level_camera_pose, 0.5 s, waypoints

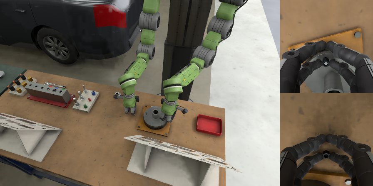R -88 871 605, 0 100 0, 12 0 99, 0, tips 18 -7 146, 18 7 146, -18 12 146, -18 -13 146. L 120 822 518, 0 100 0, -56 1 -83, 0, tips 18 7 147, 18 -8 147, -18 -15 146, -18 13 147. Base. Camera 885, -3 76 65, 100 4 0
R478718401500600500512500599000t500500500i500500500m500500500r500500500 L530705380500600500444501417000t500500500i500500500m500500500r500500500 B500500500

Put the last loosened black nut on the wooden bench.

R478718401500600500512500599001t500502500i500497499m500495498r500505498 L531705381500600500470500405000t500498498i500504497m500506498r500494497
